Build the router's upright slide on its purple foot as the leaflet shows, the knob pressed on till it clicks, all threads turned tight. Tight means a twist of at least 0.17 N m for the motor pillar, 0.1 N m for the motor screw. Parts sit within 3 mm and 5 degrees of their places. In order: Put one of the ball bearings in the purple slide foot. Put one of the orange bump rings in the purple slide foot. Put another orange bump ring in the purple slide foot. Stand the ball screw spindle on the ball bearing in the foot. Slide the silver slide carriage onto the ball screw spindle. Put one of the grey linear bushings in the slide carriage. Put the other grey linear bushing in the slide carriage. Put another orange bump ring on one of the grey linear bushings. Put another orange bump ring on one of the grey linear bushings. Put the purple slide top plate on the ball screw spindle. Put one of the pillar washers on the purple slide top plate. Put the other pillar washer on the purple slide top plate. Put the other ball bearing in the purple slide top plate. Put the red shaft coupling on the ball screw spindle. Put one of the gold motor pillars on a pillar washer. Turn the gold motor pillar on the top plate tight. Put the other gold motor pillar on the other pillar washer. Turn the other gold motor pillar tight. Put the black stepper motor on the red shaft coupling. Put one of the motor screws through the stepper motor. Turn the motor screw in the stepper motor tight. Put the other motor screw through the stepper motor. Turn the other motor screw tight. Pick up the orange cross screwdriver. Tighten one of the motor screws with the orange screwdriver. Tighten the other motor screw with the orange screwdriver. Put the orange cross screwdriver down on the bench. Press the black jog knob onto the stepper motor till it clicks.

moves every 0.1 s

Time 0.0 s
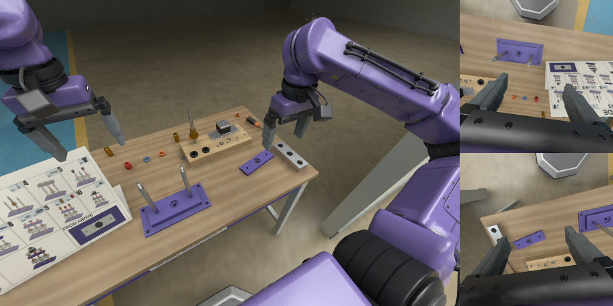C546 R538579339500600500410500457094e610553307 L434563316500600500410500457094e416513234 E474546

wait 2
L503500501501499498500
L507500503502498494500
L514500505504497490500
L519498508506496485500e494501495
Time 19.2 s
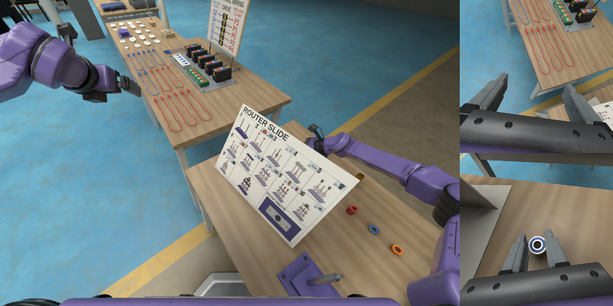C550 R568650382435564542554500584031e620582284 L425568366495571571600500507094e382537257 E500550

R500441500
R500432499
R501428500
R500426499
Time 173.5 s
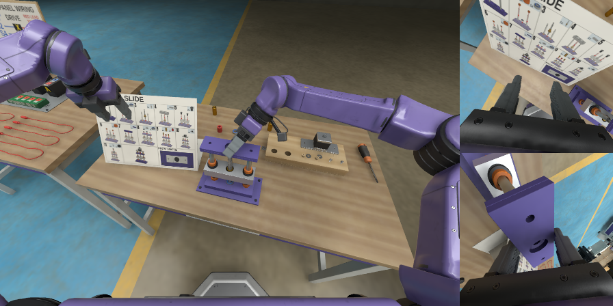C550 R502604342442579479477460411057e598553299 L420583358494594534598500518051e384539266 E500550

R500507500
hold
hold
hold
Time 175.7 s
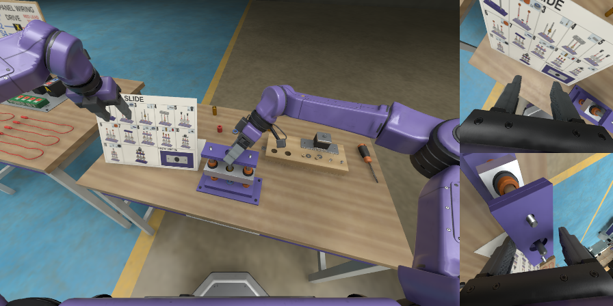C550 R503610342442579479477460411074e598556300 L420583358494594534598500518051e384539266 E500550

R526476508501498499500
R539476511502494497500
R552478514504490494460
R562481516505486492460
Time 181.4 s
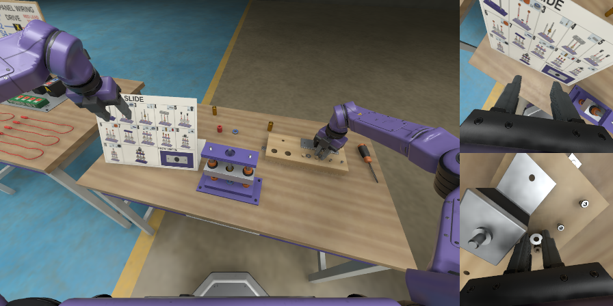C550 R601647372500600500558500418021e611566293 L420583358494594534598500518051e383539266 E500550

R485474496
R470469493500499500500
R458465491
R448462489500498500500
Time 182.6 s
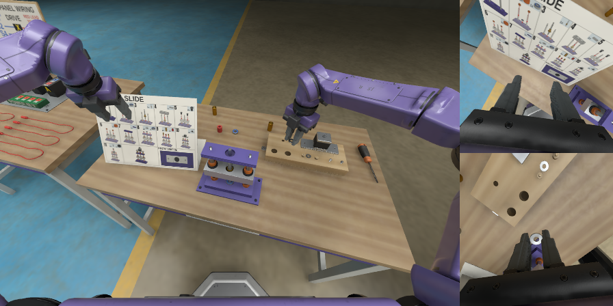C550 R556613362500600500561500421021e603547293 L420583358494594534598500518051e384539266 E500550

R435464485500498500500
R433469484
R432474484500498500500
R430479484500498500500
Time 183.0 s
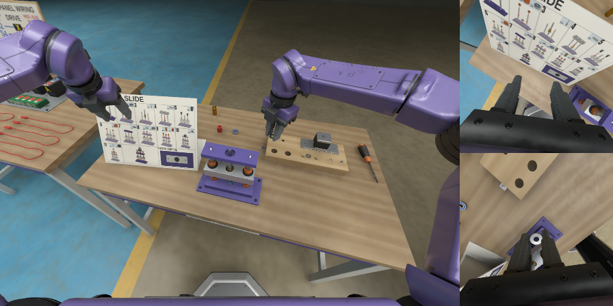C550 R536604358500600500563500422021e594541296 L420583358494594534598500518051e384539266 E500550

R429483484500497500500
R428485484
R427487483499498501500
R427487483500498501500
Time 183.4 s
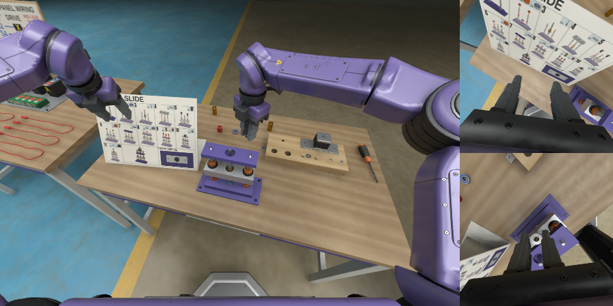C550 R515599353501600500565499424021e581539299 L420583358494594534598500518051e384539266 E500550

R428488483500498501500
R431490484500498501500
R437493485500498501500
R450498488
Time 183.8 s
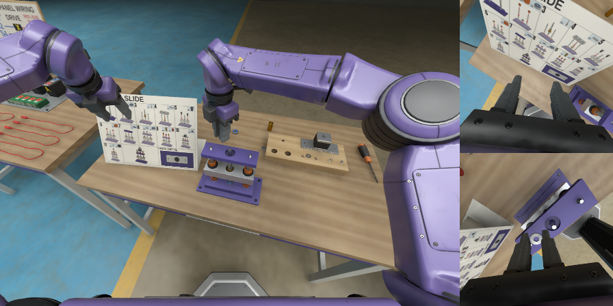C550 R495596348500600499566499425021e566538301 L420583358494594534598500518051e384539266 E500550

R464501492
R480503495500499500500
hold
R497501499
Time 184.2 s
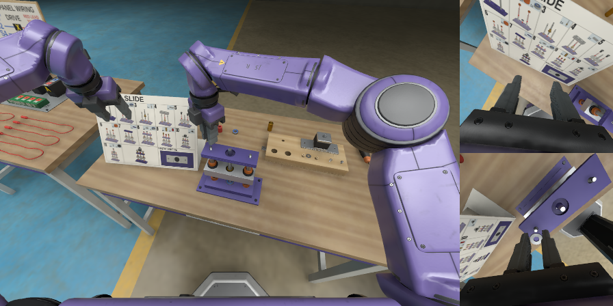C550 R488597347500600499567499426021e558539301 L420583358494594534598500518051e384539266 E500550

hold
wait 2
R500506500
R499512500
R499518500501500500500
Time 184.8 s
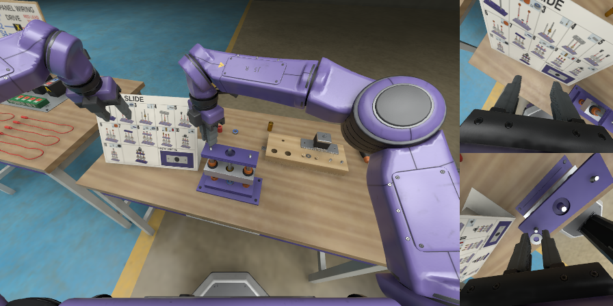C550 R487599347500600499567499426021e558540302 L420583358494594534598500518051e384539266 E500550

R500520500
R500518500
R501515500
R500512500
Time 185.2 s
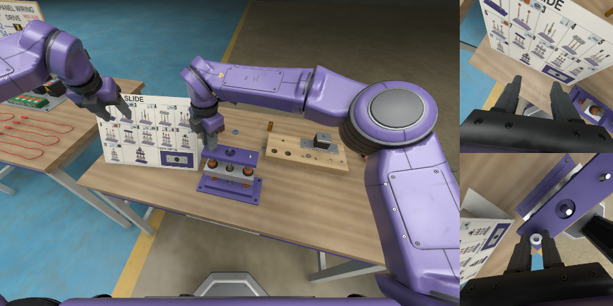C550 R487604347500600500567500426021e559542303 L420583358494594534598500518051e384539266 E500550

R500510500
R500510500
R500509500
R500507500
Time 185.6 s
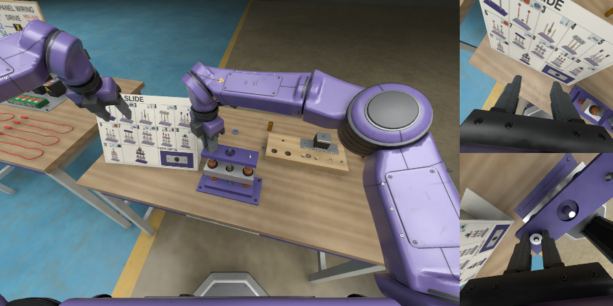C550 R487607347500600500567500426021e559544304 L420583358494594534598500518051e384539266 E500550

hold
hold
hold
R500501500500500500515
hold
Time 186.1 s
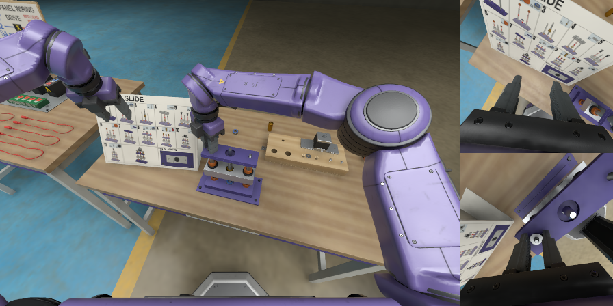C550 R487607347500600500567500426036e559544304 L420583358494594534598500518051e384539266 E500550

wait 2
R500497500
R500490500
R504480501500502500497
R511471502500505500500
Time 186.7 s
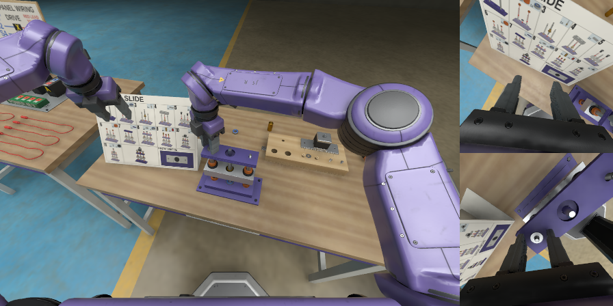C550 R487606347500600500567500426036e559543303 L420583358494594534598500518051e384539266 E500550

R525471506500508500500e517483492
R542478510500511500500e531484493
R558489515500513500500e543489494
R568499517500514500500e550495494
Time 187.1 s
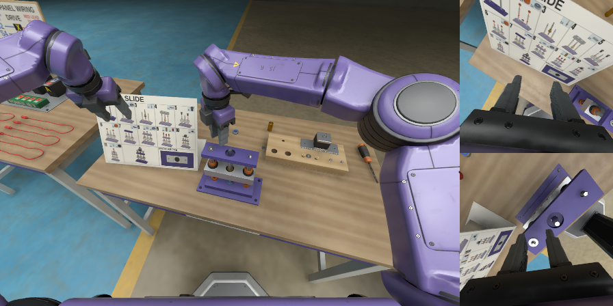C550 R497598349500600500560500420033e566539302 L420583358494594534598500518051e384540266 E500550

R572506518500514500500e552500493
R574509518499514500500e550503492
R573511518499514500500
R573514518499514500500
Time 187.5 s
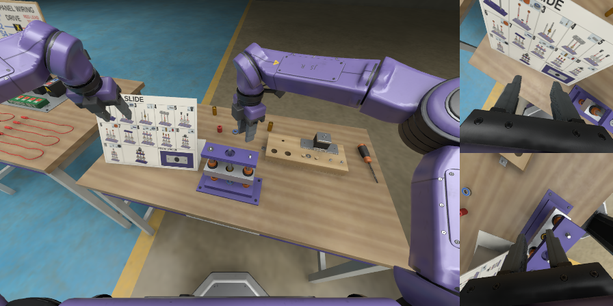C550 R518600355499600500547500412033e582539299 L420583358494594534598500518051e383540266 E500550

R572519518500515500500
R571524518500515500500
R569530517500515499500
R566535517500514499500
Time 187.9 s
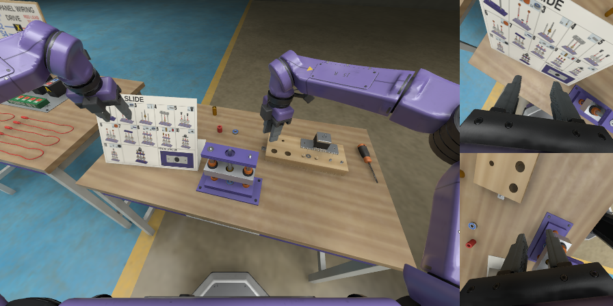C550 R540607360499600500533500406033e594543296 L420583358494594534598500518051e383540266 E500550

R564539516500514499500
R563542516500514500500
R562544515500514500500
R561545515500514500500
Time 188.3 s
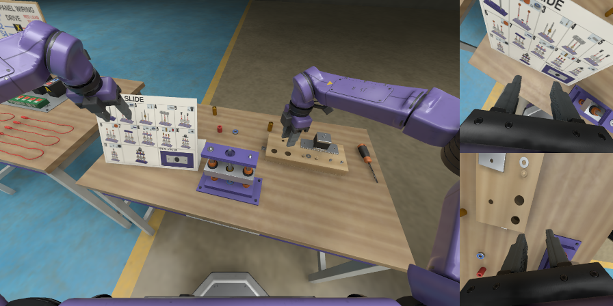C550 R559619365499600500519500402033e602549295 L420583358494594534598500518051e384540266 E500550

R561545515500514499500
R561545515500514499500
R557544514501513499500
R552542513501512500500
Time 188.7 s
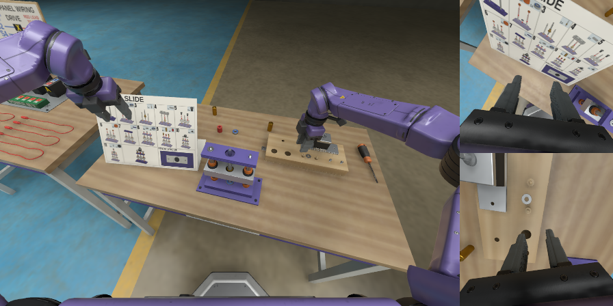C550 R577632370500600500505500400033e607556294 L420583358494594534598500518051e383540266 E500550

R542537510501510500500
R531531508500507500500
R519522505
hold
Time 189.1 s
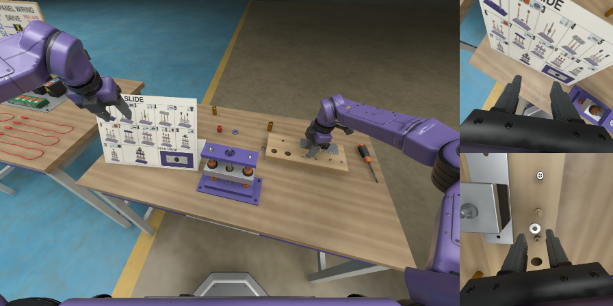C550 R588642372499600500496500400033e608562295 L420583358494594534598500518051e383540266 E500550

hold
R501502500501501500500
hold
R500500500
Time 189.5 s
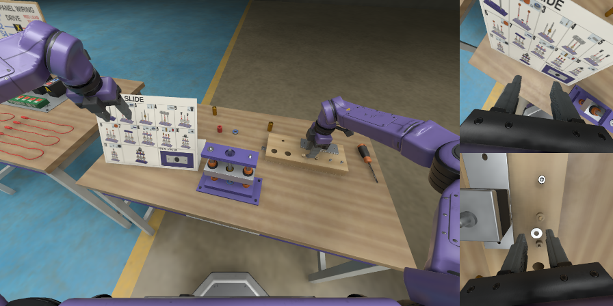C550 R589644373499600500495500400033e608563295 L420583358494594534598500518051e384540266 E500550

hold
R500501500
R500505500500500499500
R500509499
R500511499
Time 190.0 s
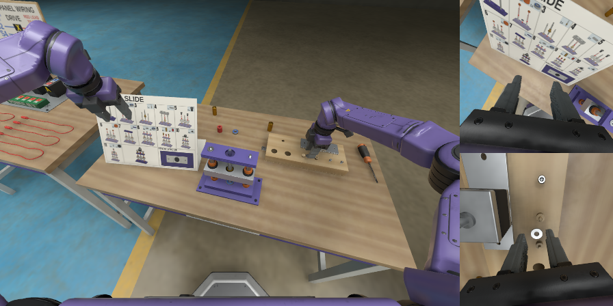C550 R589645373500600500495500400033e608564295 L420583358494594534598500518051e384540266 E500550

R500512499
R500511500
R500509500
hold
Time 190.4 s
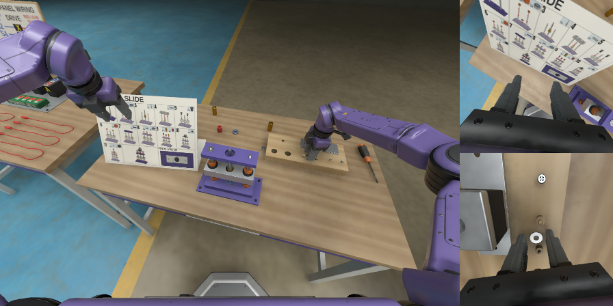C550 R589648373500600500495500400033e608565296 L420583358494594534598500518051e383540266 E500550

R500503500
hold
R500500500500500500497
hold
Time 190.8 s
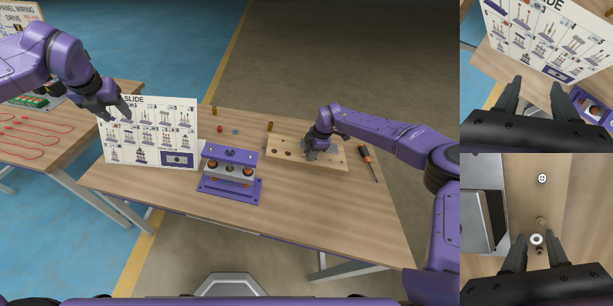C550 R589649373500600500495500400031e608566296 L420583358494594534598500518051e384540266 E500550

R500500500500500500497
hold
R500500500500500500497
hold
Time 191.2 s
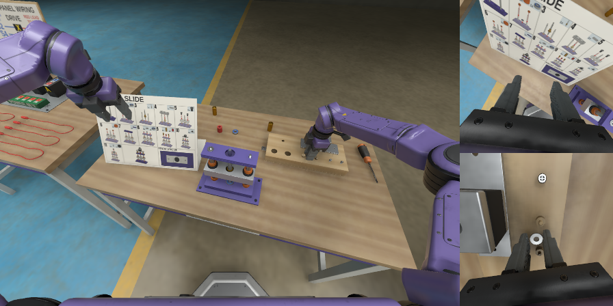C550 R589649373500600500495500400025e608566296 L420583358494594534598500518051e383540266 E500550

R500500500500500500497
hold
R500500500500500500497
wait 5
R500494500
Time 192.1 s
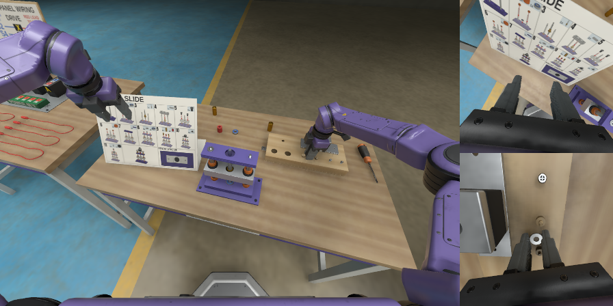C550 R589649373500600500495500400021e608566296 L420583358494594534598500518051e383540266 E500550

R500486500
R498475499
R495466497
R484457492
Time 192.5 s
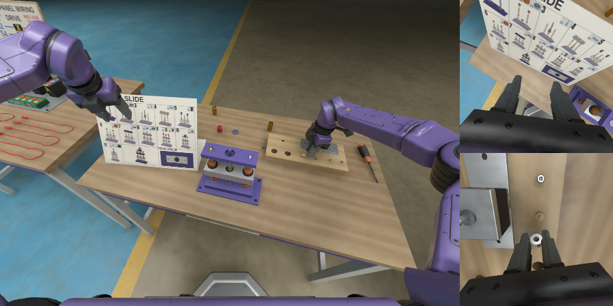C550 R588642372500600500495500400021e608563295 L420583358494594534598500518051e383540266 E500550

R471453486
R459454480
R450457475
R445461472
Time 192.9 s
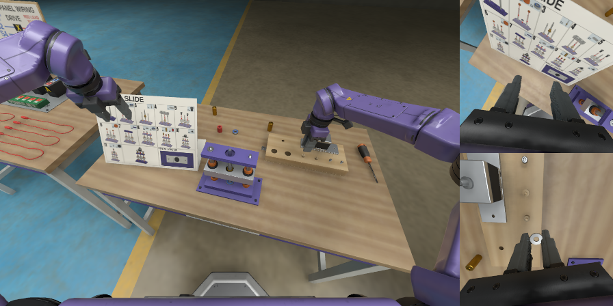C550 R576629367500600501495501400021e609555292 L420583358494594534598500518051e384540266 E500550

R442464471
R441465471
R441466471
R440466471
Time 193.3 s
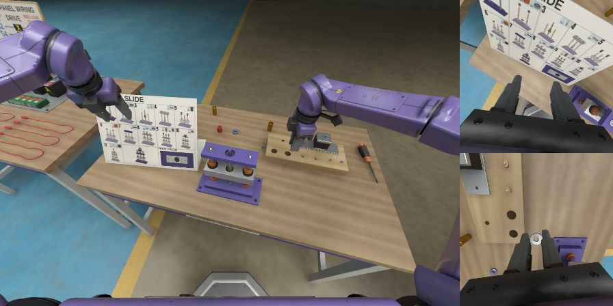C550 R559618358501600501495501400021e607549291 L420583358494594534598500518051e383540266 E500550

R440466470
R441466470
R441466470
R441466471
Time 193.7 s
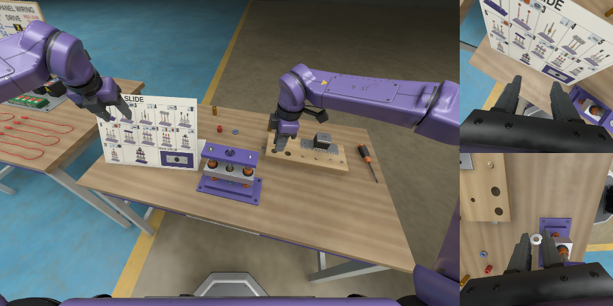C550 R541608350501600501495501400021e602543292 L420583358494594534598500518051e384540266 E500550

R441467471
R444470473
R448474474
R459482480
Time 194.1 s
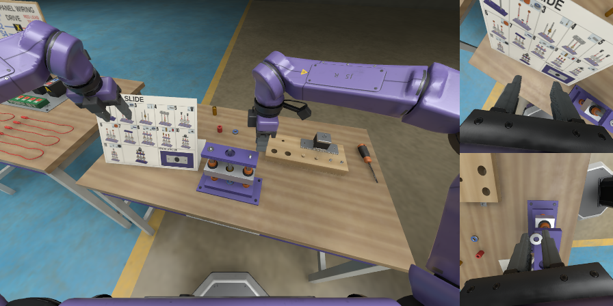C550 R526600343501600501495501400021e594537293 L420583358494594534598500518051e384540266 E500550

R471491485
R483496491
hold
hold
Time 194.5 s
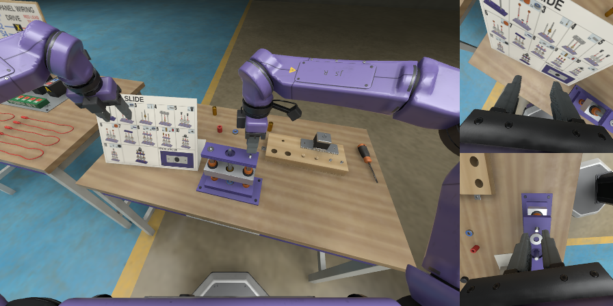C550 R519597339501600500495500400021e590535294 L420583358494594534598500518051e384540266 E500550

hold
hold
R500506500
R500512500
R501518500
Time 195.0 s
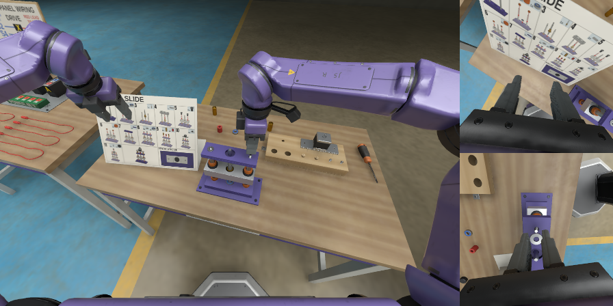C550 R519599339500600500495500400021e590536294 L420583358494594534598500518051e384540266 E500550

R501520500
R501518500
R500514500
R500511500
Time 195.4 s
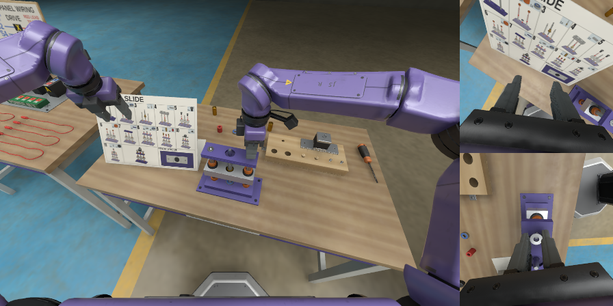C550 R519604339500600500495500400021e590538296 L420583358494594534598500518051e384540266 E500550

R500509500
R500509500
R500509500
R500507499
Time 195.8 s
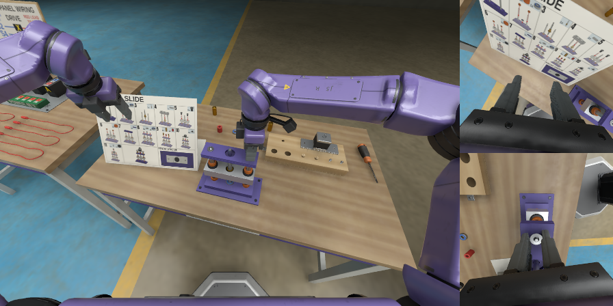C550 R519607339500600500495500400021e590539296 L420583358494594534598500518051e384540266 E500550

hold
hold
R500501500
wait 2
R500501500500500500515
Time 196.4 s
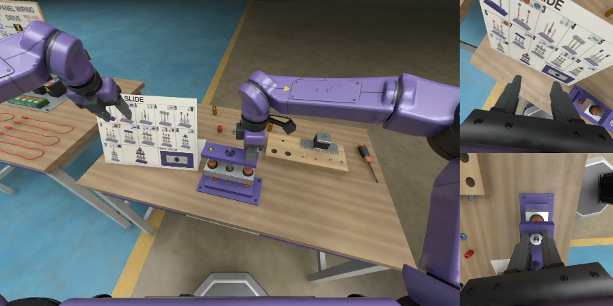C550 R519608339500600500495500400021e590540297 L420583358494594534598500518051e384540266 E500550

hold
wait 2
R500500500
R500496500
R500489500
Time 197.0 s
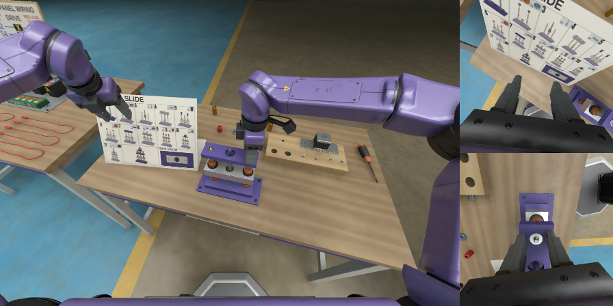C550 R519607339500600500495500400036e590540297 L420583358494594534598500518051e384540266 E500550

R500478500
R500467500
R500459499
R500458500
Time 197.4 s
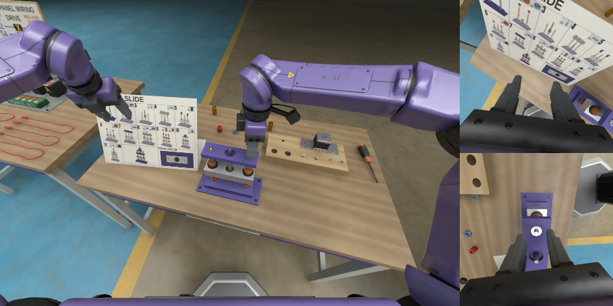C550 R519600339500600500495500400036e590537295 L420583358494594534598500518051e384540266 E500550

R500464500
R500473500
R500483499
hold
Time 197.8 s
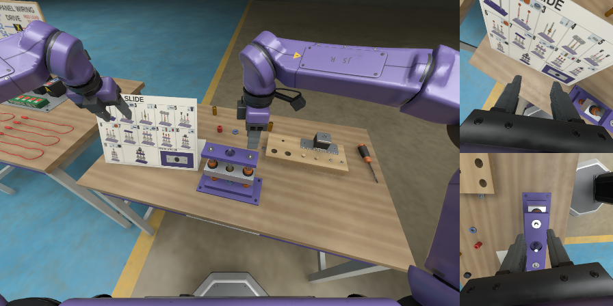C550 R519590339500600500495500400036e589533293 L420583358494594534598500518051e384540266 E500550

hold
R500499500
hold
hold
B504500503
